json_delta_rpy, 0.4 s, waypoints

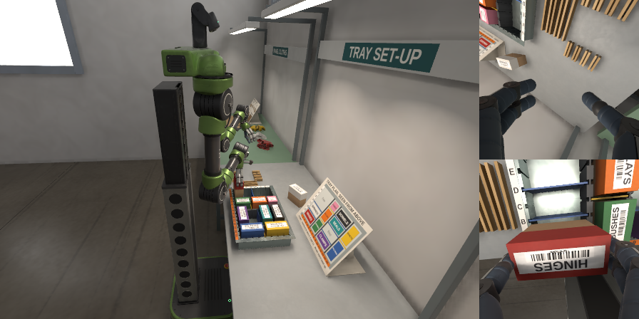R 222 129 1037, 0 -1 -100, 0 -100 1, 111, tips 0 -64 147, 12 64 147, -12 64 147. L 350 502 1134, 35 -42 -84, -20 84 -50, 59, tips 0 39 145, 12 -38 147, -12 -38 146. Base. Camera 80 -1102 1791, 11 89 -45, 99 -11 2

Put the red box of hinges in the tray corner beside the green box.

{"right": {"position": {"x": 0.0, "y": -0.6, "z": -29.6}, "rotation": {"roll": 0.8, "pitch": 0.4, "yaw": 0.3}, "grip": 0.76, "thumb": {"thumb_x": 0.0, "thumb_y": 18.7, "thumb_z": 2.6}, "index": {"index_x": 0.0, "index_y": -17.6, "index_z": 2.1}, "middle": {"middle_x": 0.0, "middle_y": -16.3, "middle_z": 2.7}}, "left": {"position": {"x": -0.1, "y": -0.1, "z": 0.1}, "thumb": {"thumb_x": 0.0, "thumb_y": 0.3, "thumb_z": 0.0}, "index": {"index_x": 0.0, "index_y": -0.2, "index_z": 0.0}, "middle": {"middle_x": 0.0, "middle_y": -0.1, "middle_z": -0.1}}, "base": {"forward": 0.0, "left": 0.1, "turn_left": 0.0}}
